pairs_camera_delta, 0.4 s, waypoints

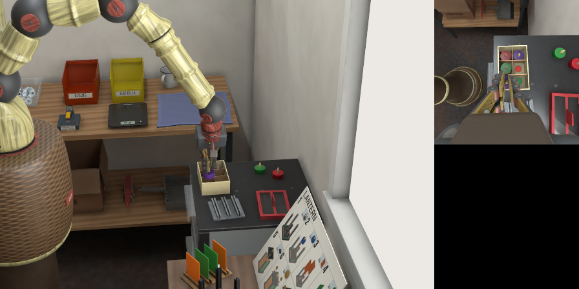R -27 66 2236, -5 61 79, 99 -8 12, 8. Camera 1255, 0 -87 -49

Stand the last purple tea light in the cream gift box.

position x=-2 y=+3 z=+2 rotation rx=+0.0 ry=-0.1 rz=-0.1 grip=+1
